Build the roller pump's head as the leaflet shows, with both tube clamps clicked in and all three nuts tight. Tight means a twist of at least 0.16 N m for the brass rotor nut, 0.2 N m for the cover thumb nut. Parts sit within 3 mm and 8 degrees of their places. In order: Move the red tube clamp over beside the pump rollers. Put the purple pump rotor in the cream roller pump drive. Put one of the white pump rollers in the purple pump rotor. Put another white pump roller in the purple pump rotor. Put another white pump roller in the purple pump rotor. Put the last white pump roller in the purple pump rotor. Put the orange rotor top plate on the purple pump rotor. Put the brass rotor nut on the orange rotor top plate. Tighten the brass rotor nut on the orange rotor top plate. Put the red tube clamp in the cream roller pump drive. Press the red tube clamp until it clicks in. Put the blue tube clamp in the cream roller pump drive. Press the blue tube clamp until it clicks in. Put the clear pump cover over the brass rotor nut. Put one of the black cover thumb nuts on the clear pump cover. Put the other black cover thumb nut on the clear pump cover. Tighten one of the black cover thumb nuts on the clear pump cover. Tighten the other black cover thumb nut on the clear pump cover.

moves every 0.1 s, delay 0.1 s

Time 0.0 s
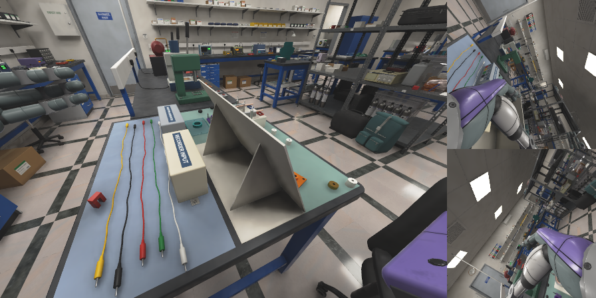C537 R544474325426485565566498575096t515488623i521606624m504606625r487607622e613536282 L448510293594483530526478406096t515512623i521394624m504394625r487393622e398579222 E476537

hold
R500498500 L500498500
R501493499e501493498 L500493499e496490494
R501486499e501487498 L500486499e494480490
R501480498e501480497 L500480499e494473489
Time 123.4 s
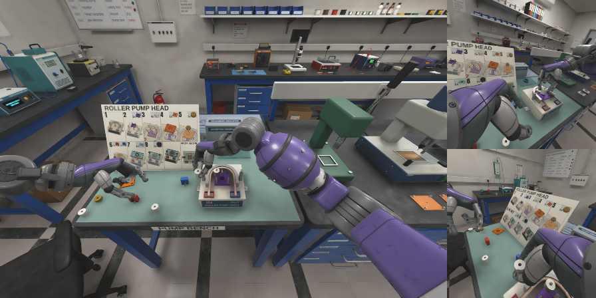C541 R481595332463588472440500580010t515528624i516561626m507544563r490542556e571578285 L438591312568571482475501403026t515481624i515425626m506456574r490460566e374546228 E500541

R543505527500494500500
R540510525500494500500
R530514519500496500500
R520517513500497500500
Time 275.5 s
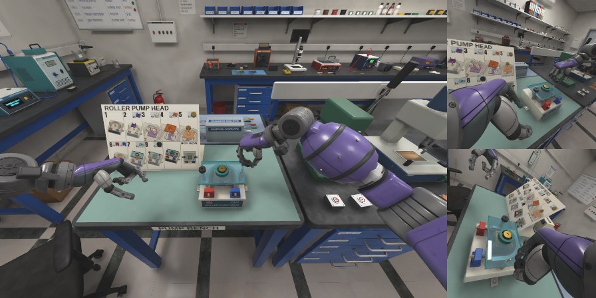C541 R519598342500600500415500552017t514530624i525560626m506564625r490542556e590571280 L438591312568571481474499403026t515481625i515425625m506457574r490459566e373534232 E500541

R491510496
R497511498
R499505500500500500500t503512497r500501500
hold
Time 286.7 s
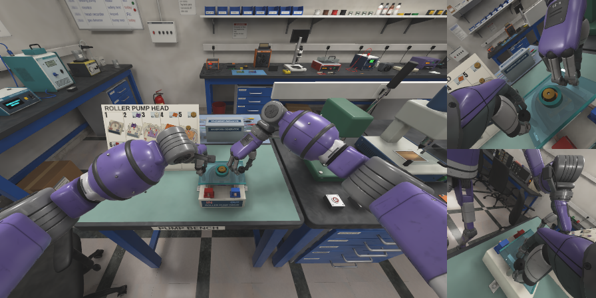C541 R517606341500600499410499456024t515527624i524566625m506566625r490540566e574563293 L480606341500600500497500400025t515473624i524434626m506433625r490459566e413574282 E500541

R499499500501475500500i500495500m500496500 L501500500500475501500i500506500m500505500
Ri500499500m500495500 L500500499500491501500i500506500m500505500
Rt500508498i499498499m500499499 L500500499i500501500m500505500
Rt500514497i499495498m500497498r500500497 Lt501498500i499503499m500501500
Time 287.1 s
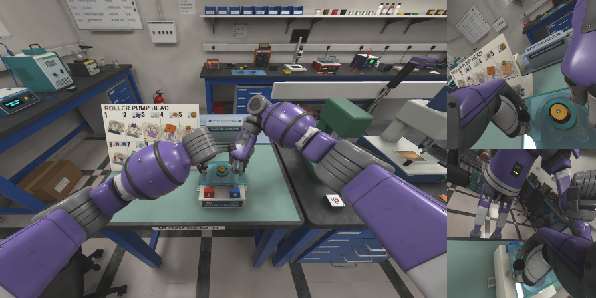C541 R516605341499600499438499422021t516526625i524562626m506562625r490540566e562558299 L480605341500600501540501408021t514475624i524439626m506439626r490459566e425578285 E500541

Rt501516496i499493498m500496497 Lt501492499i498506498m500503498
Rt501511497i499494498m500496498r500500497 Lt501486497i498509497m500505497r500500497
R501501500r500500497 Lt501485496i498510497m500506497
Rt501510498 Lt501489497i499508497r500500497
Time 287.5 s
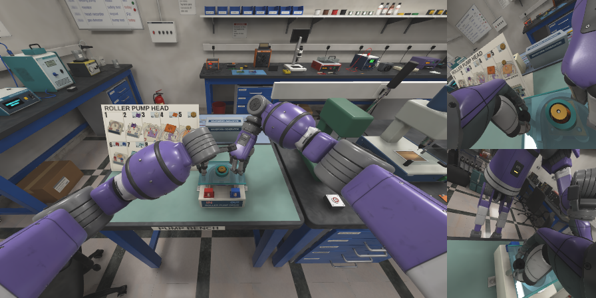C541 R517605341499600499437499422018t515529624i524562625m506562624r490540563e562558299 L480605341500600500540500408018t514473624i524440626m506440625r490459564e425578285 E500541

Rr500500497 Lr500500497
hold
Rt501511497i499493498r500501497 Lt502488497i498509497r500500497
R501501500500503499500t501513496i499492498m499494498 L500500500500503500500t502486496i498510497m499507497r500499497
R501501500500521499500t502515496m499493498r500501498 L501500500500521500500t502485496e480492496
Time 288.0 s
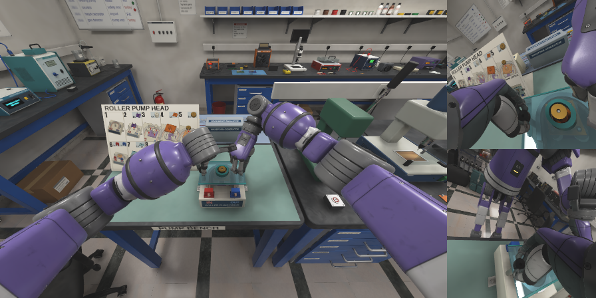C541 R517605341499600500437499422018t515529624i524562625m506562624r490541559e562558299 L480605341500600500540500408018t514473624i525440626m507440625r490459560e425578285 E500541

R501501500500542499500r500501498 L502500500500542500500t502487497m499506498r500499497
R501501499500554500500i498491497 L503500500499554500500t502489497i498508497m500504498
R501501499500556501500r500501499e550516471 L503500499499556500500t502487497i498509497m500505498r500499498
R501501500500558501500 L503500499500558500500t502486496i498510497m500506497
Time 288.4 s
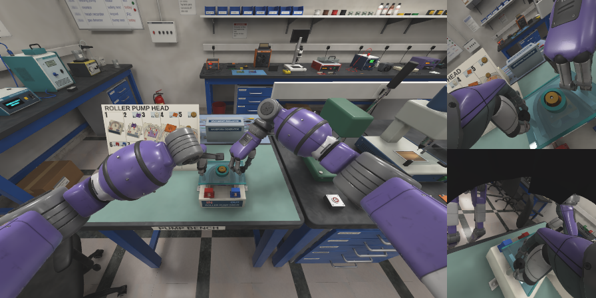C541 R517606341501600500404501470017t514530624i524562625m506561625r490542556e581565289 L480606341499600499482499402018t514473624i524440626m506440625r490458557e410572281 E500541

R501501499500558500500 L502500498500557499500t502485496r500499499
R501501499500556500500 L502500498500556499500e490480504
R501501499500554501500 L502500499499554499500t503485496m500507497
R501501499500555501500 L501500499499554500500
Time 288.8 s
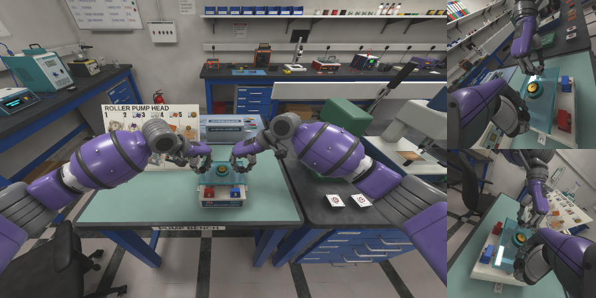C541 R517606341501600499408501539017t514530624i524562625m506561625r490542556e591567282 L481606341499600500422499437017t514473624i524440626m506440625r490457556e405566280 E500541

R501501499500557500500 L501500498500556500500
R500501499500558500500 L501500498500558500500
R500500499500558500500t503512496i498491497m500494497r500501500 L501500498500558500500t503486496i498509497m500505498
R500500500500558499500t501506499i499496499m500497499 L500500498500557500500t501493499i499504499m500502499
